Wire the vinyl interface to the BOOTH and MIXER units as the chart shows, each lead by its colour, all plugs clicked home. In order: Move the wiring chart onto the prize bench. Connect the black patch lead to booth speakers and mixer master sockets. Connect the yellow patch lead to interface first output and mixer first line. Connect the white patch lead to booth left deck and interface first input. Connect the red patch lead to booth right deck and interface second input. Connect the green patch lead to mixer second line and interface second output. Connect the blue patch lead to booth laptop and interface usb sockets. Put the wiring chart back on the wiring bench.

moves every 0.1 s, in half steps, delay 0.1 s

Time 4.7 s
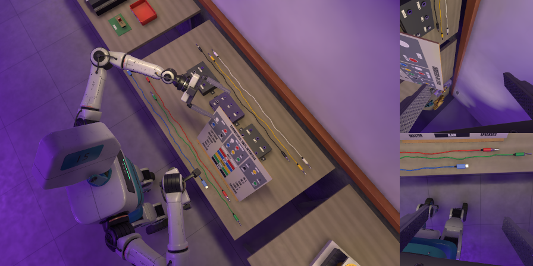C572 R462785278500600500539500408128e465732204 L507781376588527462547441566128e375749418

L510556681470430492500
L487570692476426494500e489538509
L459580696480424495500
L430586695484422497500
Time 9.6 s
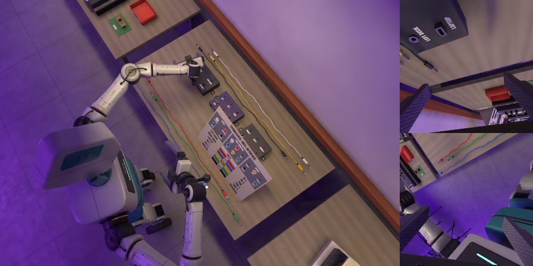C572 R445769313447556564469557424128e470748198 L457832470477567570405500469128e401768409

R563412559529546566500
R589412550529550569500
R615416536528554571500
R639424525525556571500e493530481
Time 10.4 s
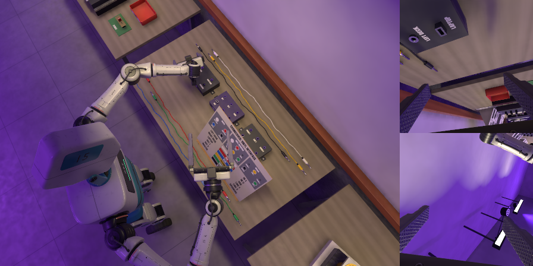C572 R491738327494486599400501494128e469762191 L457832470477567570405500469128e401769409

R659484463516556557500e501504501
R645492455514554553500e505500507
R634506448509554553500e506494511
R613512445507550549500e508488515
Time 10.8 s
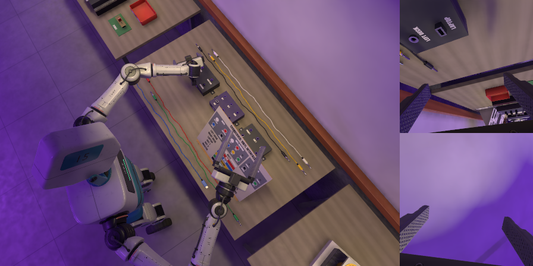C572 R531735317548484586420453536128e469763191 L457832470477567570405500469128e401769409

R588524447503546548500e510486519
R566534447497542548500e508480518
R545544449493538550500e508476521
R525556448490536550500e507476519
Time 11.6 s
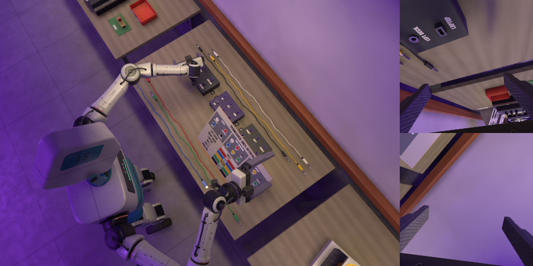C572 R549755295579541546498427568128e472755198 L457832470477567570405500469128e401769409

R431576452482520565500
R414574458486518570500
R408566468493518574500
R410554484500520575500e509492526
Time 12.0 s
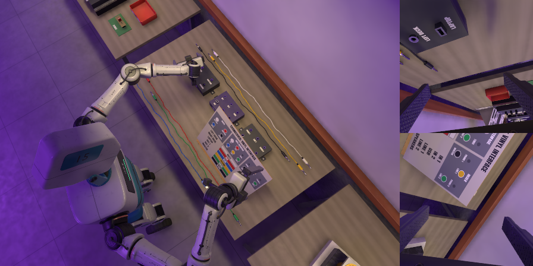C572 R531773283549583526546449573128e473751202 L457832470477567570405500469128e401769409

R418542496506520572500e508494524
R427526507510522567500e510500525
R436516518514524566500e510506522
R446504522515524561500e508510518
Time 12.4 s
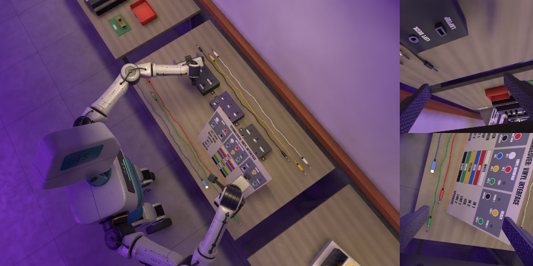C572 R513781283504596527577480560128e475750208 L457832470477567570405500469128e401769409

R453494523515522556500e510508519
R460486524514522553500e506510514
R469480523514520550500e508510515
R477476520513518546500e506510514
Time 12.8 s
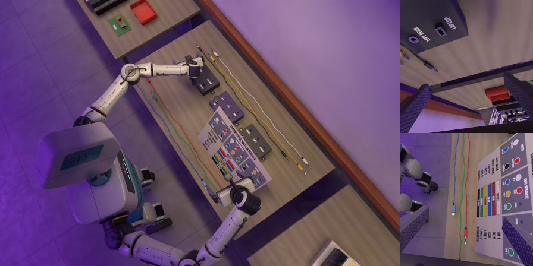C572 R503779288469586540589511545128e477752211 L457832470477567570405500469128e401769409

R483474517509516541500e503510511
R485474514509512535500e506508514
R488474513509510532500e505508512
R494476510507510528500e503506508
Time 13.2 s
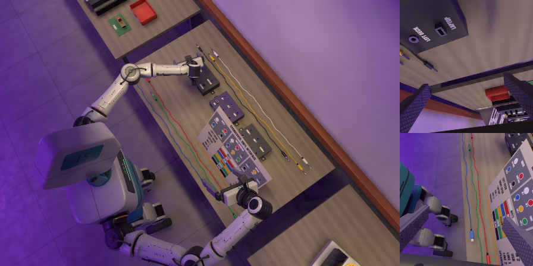C572 R500774292452572550587532537128e478754214 L457832470477567570405500469128e401769409

R496480507507508522500e505506507
R498482506507506519500e503506505
R499486504505504515500e502504504
R500490503502504510500
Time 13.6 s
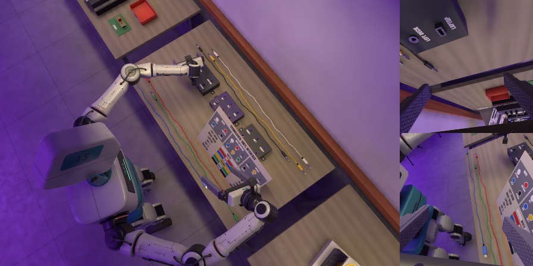C572 R499768294442558557581547534128e479755216 L457832470477567570405500469128e401769409

R500494503500502506500
hold
hold
hold
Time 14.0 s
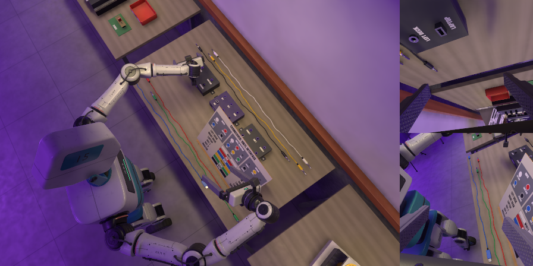C572 R499767294441556558580550533128e479755217 L457832470477567570405500469128e401769409

E495501
E477502
E453505
E440506
E448505
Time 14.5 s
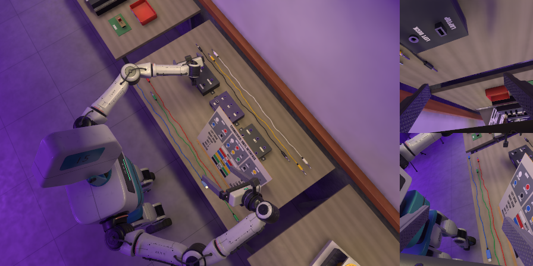C572 R499767294441556558580550533128e479755217 L457832470477567570405500469128e401769409

hold
hold
hold
hold
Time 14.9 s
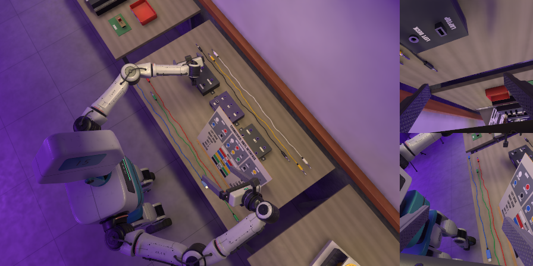C572 R499767294441556558580550533128e479755217 L457832470477567570405500469128e401769409

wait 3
B505500496
B517500486
B530499474
R509504500 L509504500 B537499469
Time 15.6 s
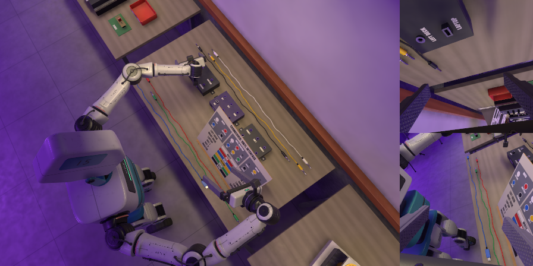C572 R501767293442556559581550532128e481755216 L462832470478567571404500470128e406769410

B533499473
B518500485
R491496501 L491496501 B507500503
B508500523
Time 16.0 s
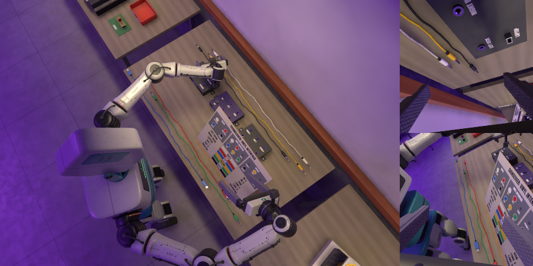C572 R516768287446556563583550526128e488755213 L491833467483567572403499478128e428769411

L496500505 B517501541
R508506506 B525501553
R506504507 L503506503 B529501558
L497500501 B528501555
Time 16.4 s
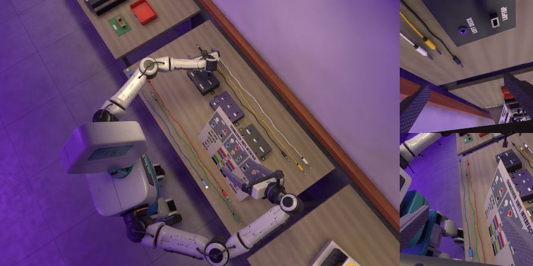C572 R520767304440556557579550535128e502755227 L475832480475567570406500467128e420769418

B523501546
B515501531
L502498497 B506500513
R497498493 L503496495
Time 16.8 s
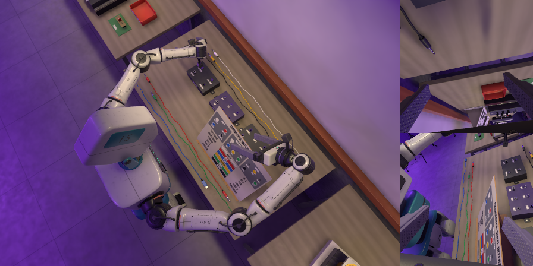C572 R526768327432556548574550545128e519755249 L458832494466567566411500455128e411769426

hold
R501500498502502501500
hold
hold
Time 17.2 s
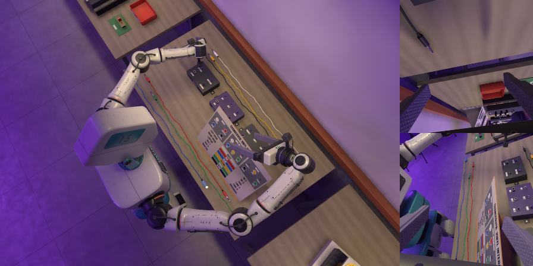C572 R526767327432556548574550546128e519756248 L457832494466567566411500454128e411769425

hold
R506516499500500500460
R513536499500500500460
R517550497500500500460
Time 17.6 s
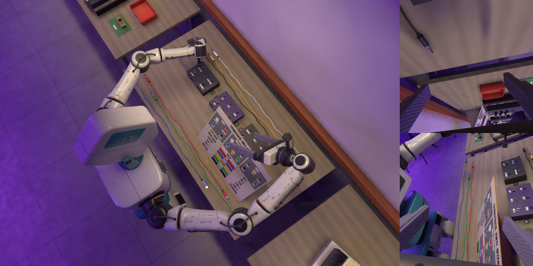C572 R527769327432556548574550546128e520756248 L457832495466567566411500454128e411769425

R518558496
R517562497500498500460
R516562499500498500466
R511564498e501518496
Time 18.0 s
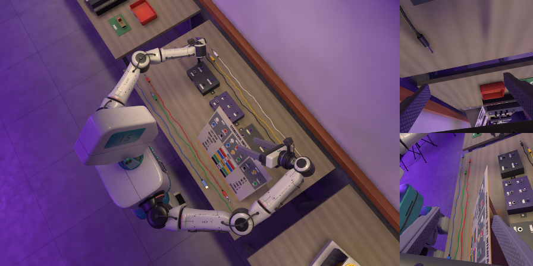C572 R530781327432555548573550546084e520762248 L457832495466567566411500454128e411769425

R510564497e500518493
R507562497
R501558498
R498550499
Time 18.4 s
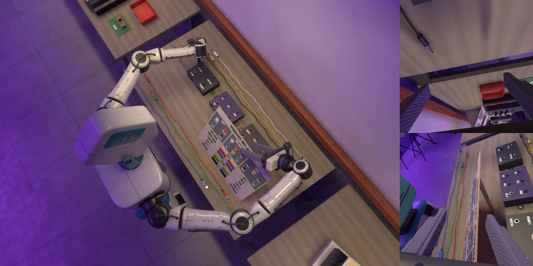C572 R533795326431555548573550547069e521768248 L457832495466567566411500454128e411769425

R497542498
R496534499
R496528499
R497514500
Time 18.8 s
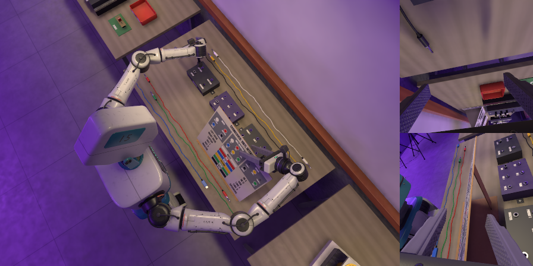C572 R532805326432555548573550546069e521772246 L457832495465567566411500454128e411769425

hold
hold
R500500500500500500460
R500500500500500500460
R500500500500500500460
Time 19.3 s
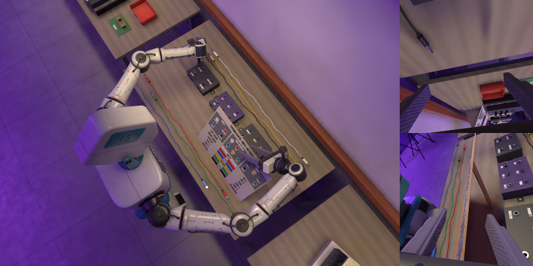C572 R531807326432555548573550546069e521773245 L457832495465567566411500454128e411769425

hold
R498500499500500500460
R500500500500500500470
R500500500
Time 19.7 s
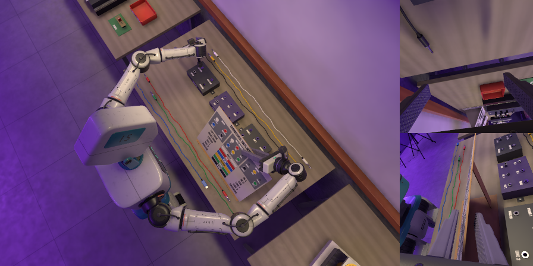C572 R531807326432555548573550546029e520773245 L457832495466567566411500454128e411769425

hold
hold
hold
hold
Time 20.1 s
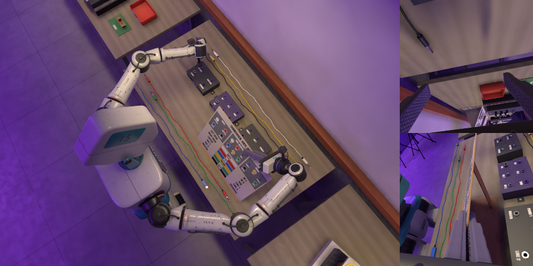C572 R531807326432555548573550547003e520773245 L457832495466567566411500454128e411769425

hold
R497484493
R495464486
R493446475500502500500
R491440461500504500500e491472454
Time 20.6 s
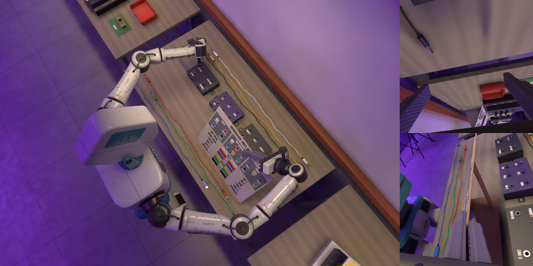C572 R531803325432556548573550546003e520772243 L457832495465567566411500454128e411769425

R495444442502508501500
R498454424500510503500
R502466415500512503500
R504480412502514501500
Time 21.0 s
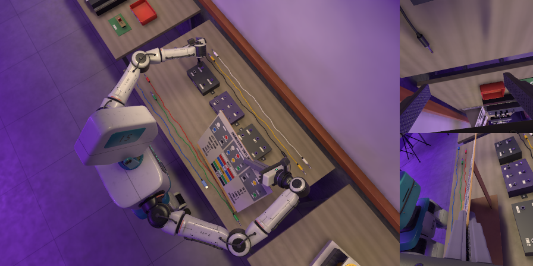C572 R530791310436556552577550540003e517767229 L457832495465567566411500454128e411769425

R505492407502516501500
R508500407500516503500
R512504408499516502500
R515504410499518502500
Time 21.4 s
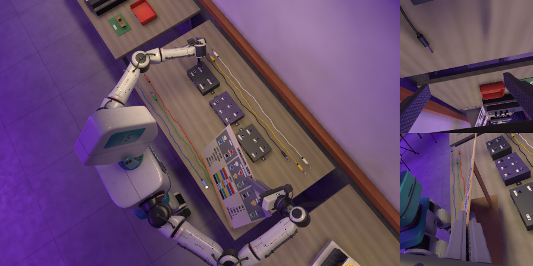C572 R531790289443556560581550530003e509768211 L457832495465567566411500454128e411769425

R521504412502522501500
R527504411502524501500
R533502413499526502500
R537502418499530502500
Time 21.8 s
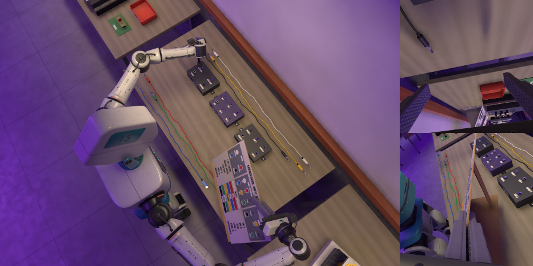C572 R536791272453556568585549518003e499769199 L457832495466567566411500454128e411769425

R540500428502530501500
R542500434502530501500
R546500442500532500500
R549500449500532500500
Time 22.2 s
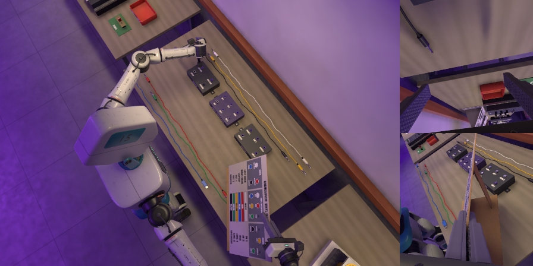C572 R546791253473556578587550495003e492769193 L457832495466567566411500454128e411769425

R551500453502530501500
R554502455502530501500
R560504462500530500500
R562504468500532500500
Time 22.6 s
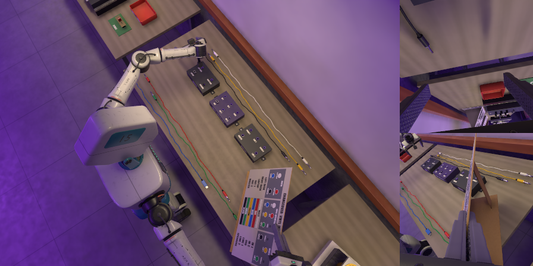C572 R557792244490556582584550477003e490769191 L457832495466567566411500454128e411769425

R568506477502532501500
R572510483502530501500
R573514491500528500500
R571518497500526500500
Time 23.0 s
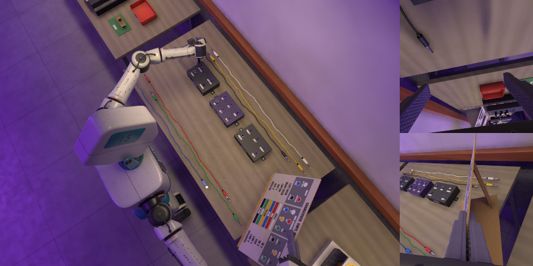C572 R574794238512556582575549455003e492769192 L457832495465567566411500454128e411769425

R562524496502524501500
R552532493502520501500
R539536494500514500500
R526536494500508500500
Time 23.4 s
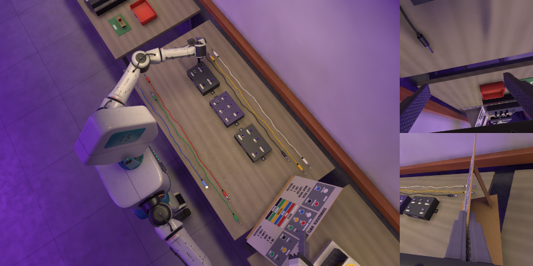C572 R587801237526556579566550443003e496770196 L457832495465567566411500454128e411769425

R514530495e507498507
R505524496
R502510497
hold
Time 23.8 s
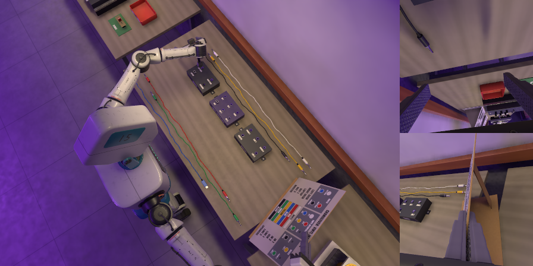C572 R590807236528555579565550442003e498771198 L457832495465567566411500454128e411769425

hold
R499502502497500500540
R500502500497500500540
R500502500499500502540
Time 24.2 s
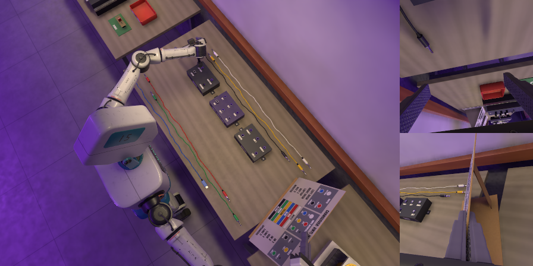C572 R590807236528555578565550442003e498771198 L457832495466567566411500454128e411769425

R500502500499500502540
R500502500498502499540
R498500499498500499529
R498500499
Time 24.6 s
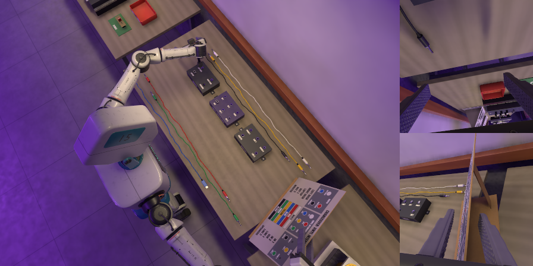C572 R590807236528556578564549442043e497771197 L457832495465567566411500454128e411769425

R500500500500500500500
R500500500
hold
hold
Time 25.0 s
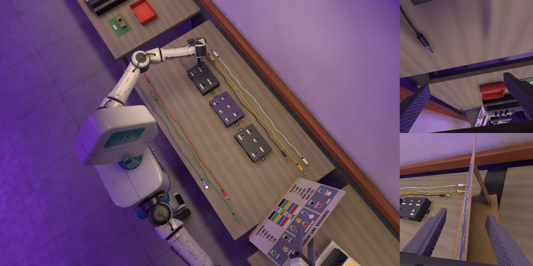C572 R590807236528556578564549442069e497771197 L457832495466567566411500454128e411769425

hold
R504470495
R506440492
R503420502497496500500 L499500502
R498416520494492501500
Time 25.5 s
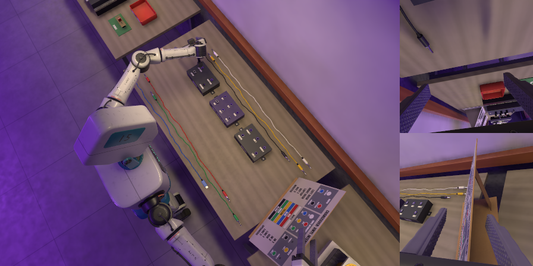C572 R591800234528556578564549442069e499769199 L457832495465567566411500454128e411769425

R491442550487488498500 L498500503
R483478572479482495500e499484504 L496500502
R480500572475478494500
R483508564473476493500
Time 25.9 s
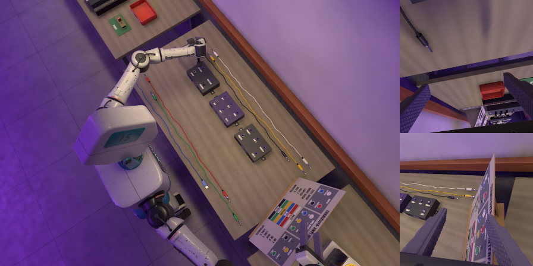C572 R589788244522563574571542443069e502765202 L456832495466567566411500454128e411769426

R485516558473476493500
R483518554473476493500
R484518553473476493500
R485518551473476493500
